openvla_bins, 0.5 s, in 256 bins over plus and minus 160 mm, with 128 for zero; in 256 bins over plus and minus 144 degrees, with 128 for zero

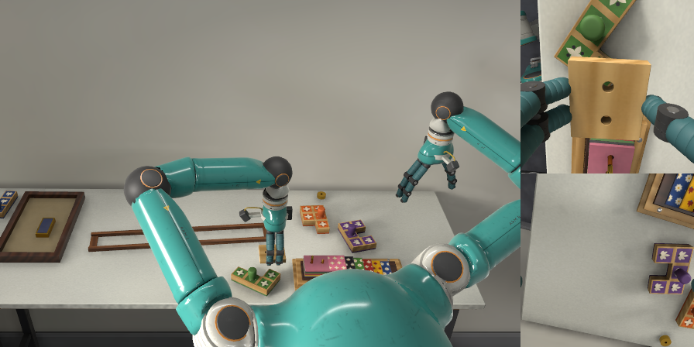R 425 40 1461, -3 82 57, -94 17 -30, 126, tips 0 -75 146, 12 74 147, -12 74 147. L 31 192 1429, -3 83 56, -7 -56 83, 51, tips 0 34 145, 12 -34 146, -12 -34 146. Base. Camera 1063, 2 -82 -57

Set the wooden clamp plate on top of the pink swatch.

128 128 128 128 128 128 255 128 128 128 128 128 128 128 128 128 224 126 142 128 130 129 72 128 128 128 128 128 128 128 128 128 128 128 128
